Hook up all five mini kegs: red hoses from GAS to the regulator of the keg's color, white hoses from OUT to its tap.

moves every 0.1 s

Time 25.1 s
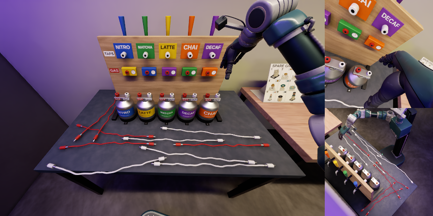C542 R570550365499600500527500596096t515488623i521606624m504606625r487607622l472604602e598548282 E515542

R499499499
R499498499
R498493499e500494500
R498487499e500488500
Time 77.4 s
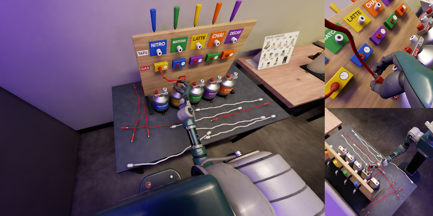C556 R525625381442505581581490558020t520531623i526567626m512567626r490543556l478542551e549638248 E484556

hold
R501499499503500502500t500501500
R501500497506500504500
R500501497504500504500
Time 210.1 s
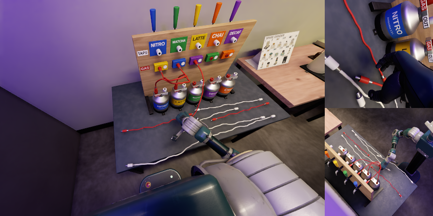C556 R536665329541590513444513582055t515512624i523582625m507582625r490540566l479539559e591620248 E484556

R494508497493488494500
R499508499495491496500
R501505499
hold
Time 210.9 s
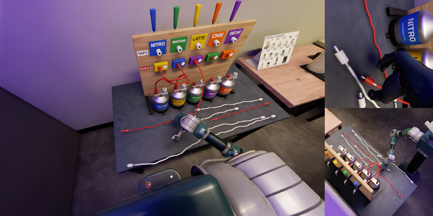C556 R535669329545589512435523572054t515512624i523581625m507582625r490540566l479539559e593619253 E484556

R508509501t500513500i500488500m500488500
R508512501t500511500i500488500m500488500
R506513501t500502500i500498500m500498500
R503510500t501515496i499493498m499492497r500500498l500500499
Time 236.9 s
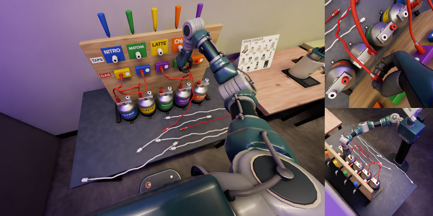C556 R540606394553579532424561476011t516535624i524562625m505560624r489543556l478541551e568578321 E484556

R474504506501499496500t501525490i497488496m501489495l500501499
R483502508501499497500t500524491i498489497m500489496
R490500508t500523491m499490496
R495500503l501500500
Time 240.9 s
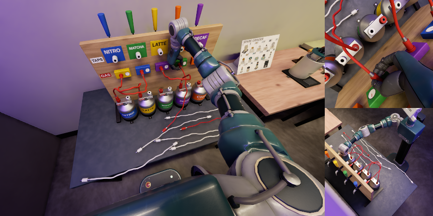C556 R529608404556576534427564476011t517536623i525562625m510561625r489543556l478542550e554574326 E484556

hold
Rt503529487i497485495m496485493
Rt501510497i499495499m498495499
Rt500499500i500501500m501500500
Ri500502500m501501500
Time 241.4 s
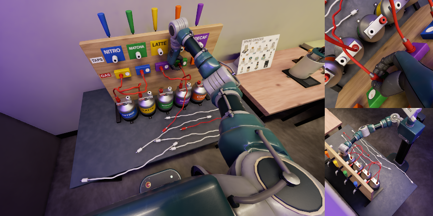C556 R529608403556575535427565476013t517534624i525563626m509562626r489543556l478542550e555574326 E484556

Rt501499499m501502499
Rt501499499i500503499m500503499
Rt501494500i500505500m500506500r500499502l500499501
Rt499487500i500511500m500510500l501497503
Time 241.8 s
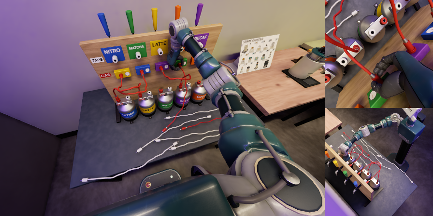C556 R530608403556576534427565476020t517531623i525566625m510565625r490543556l478542551e555574326 E484556

Rt499484501i500515501m499513501r500500505l500498504
R499499498t498484501i499515500m497514500r500499503l501498506
Ri499508500m497509500r500499506
Rm497505500r500499505l501500504
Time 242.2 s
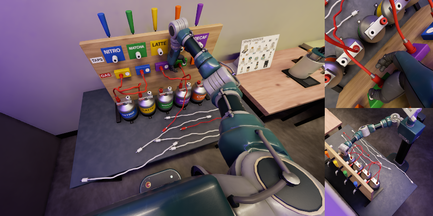C556 R530608403556576534427565476051t515515624i524582626m508580625r490541560l478539556e555574326 E484556

Rr500499505l501500502
Rr500500502l500500502
Rr500500501
Rl500500501
R499498498
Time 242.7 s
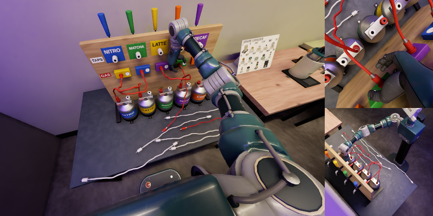C556 R530608403556576534427565476056t515511625i524583625m506582625r490541566l478539559e555574326 E484556

R495492496
R490485494
R490480491
R496480487500501500500
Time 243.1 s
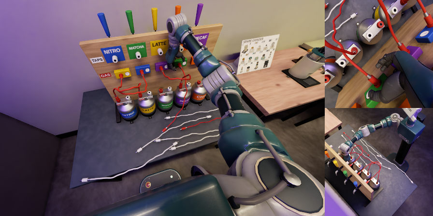C556 R527603401556575534428565476056t515511625i524583625m506582625r490541566l478539560e554573327 E484556

R510485486500502501500
R525494486500503501500
R542504484501506500500
R553512482502509501500
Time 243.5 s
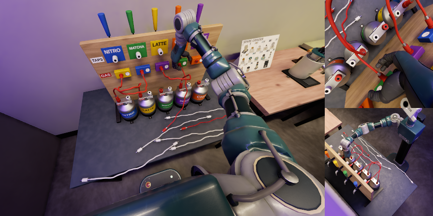C556 R537600395557576532426564481056t515511625i524583625m506582625r490541566l478539560e565575323 E484556

R557519479502513502500
R553524475503515502500
R542528470503515503500
R530530466503515503500
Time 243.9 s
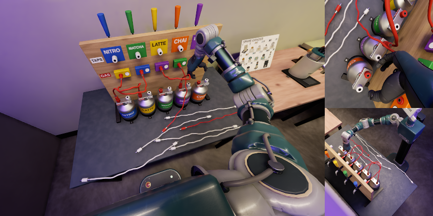C556 R559610384560577523421562499057t515511625i524583625m506583625r490541566l478539560e586583309 E484556

R513531462504515503500e536510464
R498532458504515504500
R483532454505516506500
R473532452505516507500
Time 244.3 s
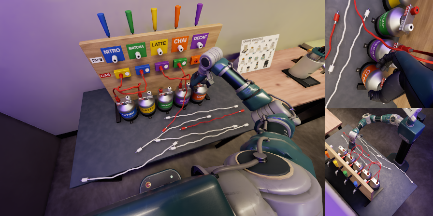C556 R560624366559579515420556522056t515511625i524583625m506583625r490541566l478539560e599587294 E484556

R466530453506517507500
R461528456507517508500
R458527457508517510500
R456526458508516511500
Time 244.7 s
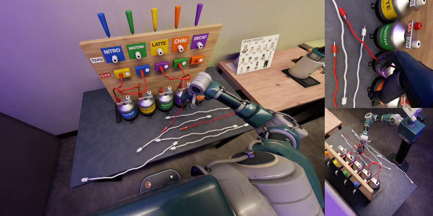C556 R543637347553585510423543547056t515511625i524583625m506583625r490541566l478539560e602593285 E484556

R455525460510516511500
R453525462511515512500
R451525464512514513500
R450525467512513513500
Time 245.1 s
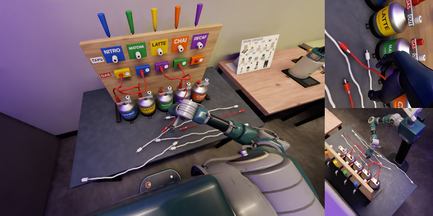C556 R523649331539591513430520569056t515511625i524583625m506583625r490541566l478539560e595609276 E484556

R452525473511510511500
R457525480509507508500
R467526487506505505500
R477526493504502503500
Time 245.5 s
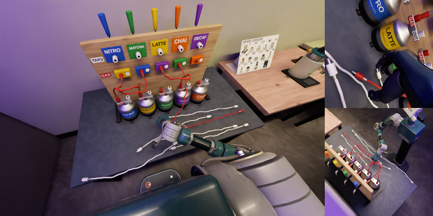C556 R504661323529593521438502579056t515511625i524583625m506583625r490541566l478539560e582624265 E484556

R488522498
R497517500501500501500
R500509500
hold
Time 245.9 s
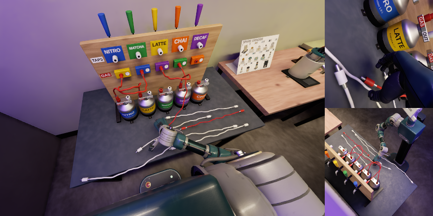C556 R501668323528593523439499579056t515511625i524583625m506583625r490541566l478539560e580626262 E484556

hold
R503505502501500499500t500502500i500497500m500497500
R506511504501499498500t500508500i500492500m500492500
R505513503t500511500i500488500m500488500
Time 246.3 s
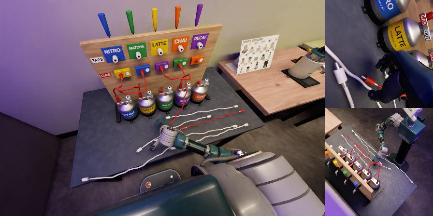C556 R503671324529593524438499579051t515513625i524580625m506580625r490541566l478539560e581626262 E484556

R503512501501499499500t500511500i500488500m500488500
R502511500t500511500m500493500
R501508500500500499500t500504500i500494500m500495500
Rt500504500m500496500
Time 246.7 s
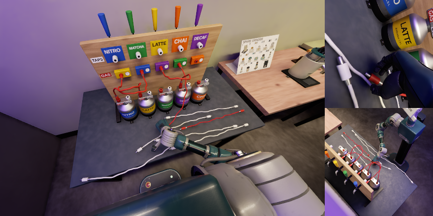C556 R504675324530592524437500578027t515526625i524568626m506568625r490541566l478539560e581626262 E484556

R499501499t500503499m500497499
R499500499t501511497i499495498m500495498r500500498l501500498
Rt500501500i500499500m501500500r500500501l501500500
R499500499m500501501r500500501
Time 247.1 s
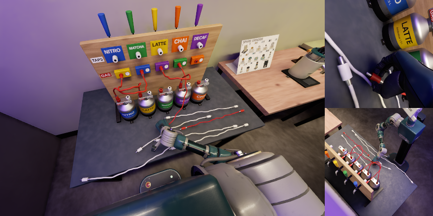C556 R504676324530592524438500578016t515532623i523563625m506564624r490540565l479539559e581626262 E484556

R499501499i500502501l500500501
Ri500501500
hold
R500500499
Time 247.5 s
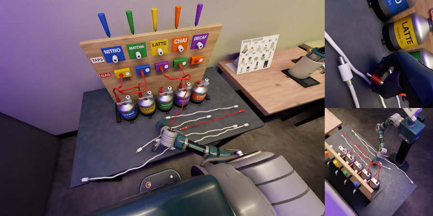C556 R504676324530592524438500578022t515528625i524565625m506565625r490541566l479539560e580626261 E484556

hold
Rt500504500i500498500m500497500
R499500500t500506500i500495500m500495500
Rm500495500
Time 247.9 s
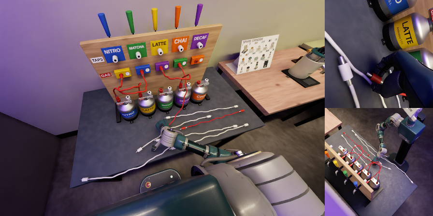C556 R504676325530592524438500578018t515530625i524563625m506563626r490541566l479539560e581626261 E484556

Rt500506500i500495500m500495500
Rt501508498i500497499m500496499
Rt502524491i498489496m499489495r500500497l500501498
Rt504537483i497482493m499482491l501500497
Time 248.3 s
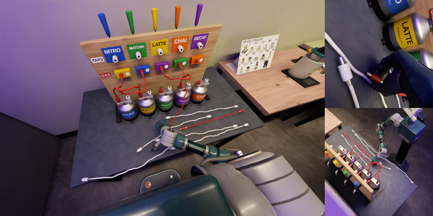C556 R504676325530592524438500578013t515532625i524561625m506561626r490541566l479539559e580626262 E484556

Rt504532486i497484494m499484492r500500497l501500497
Rt503530487i498485495m500485493r500500497l501501497
Rt503528488i498486495m499486493r500500497l501500498
Rt503527489i498487495m499487494r500500497l500500498
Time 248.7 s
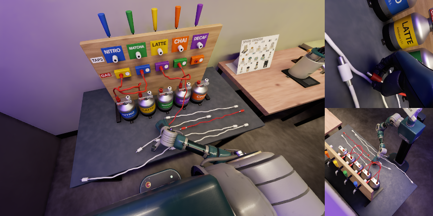C556 R504676325530592524438500578012t515534625i525560625m507560626r490541561l479540555e580626262 E484556

Rt503525491i497488496m499488495r500500497l500500498
Rt502523491i497489496l500500498
Rt502522492m500489495r500501497l500501498
Rl500501498
R499499499t502521493i499490497
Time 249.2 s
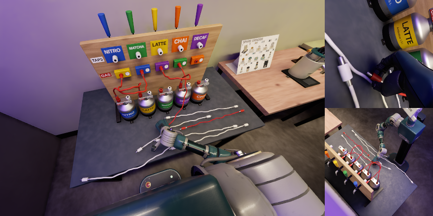C556 R504676325530592524438500578012t515533625i524561626m507560626r490541557l478541552e580626262 E484556

R499494499t502520493m499490496r500501499l500501499
R498489498l500501499
R497482498501499500500t502520493r500501499
R497477499502499499500t502519494i498491497r500501499
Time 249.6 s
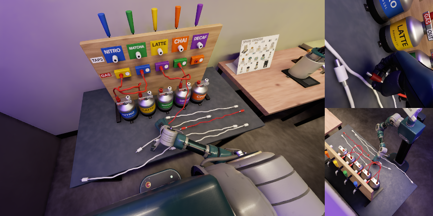C556 R503670324530592525437499578012t515533625i524560626m507561626r490542556l478542551e581626262 E484556

R497472503505497498500
R497470507509494496500m499491496
R498471514513491494500
R499474520515489492500t501518494
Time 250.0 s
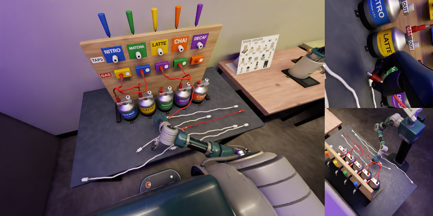C556 R502658330533585542429493570012t515533625i524561626m506560626r490543556l478542551e582624266 E484556

R498474524518488490500
R497473527520488489500e505489519
R495471527520489488500
R493470526520490487500
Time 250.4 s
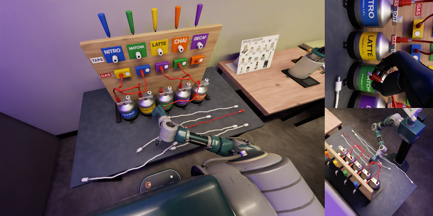C556 R501645343536562569417489554012t515533625i524561626m506560626r490543556l478542551e583621273 E484556

R493470527520491486500
R494470530521493485500
R495472531521495485500
R495474531520496485500
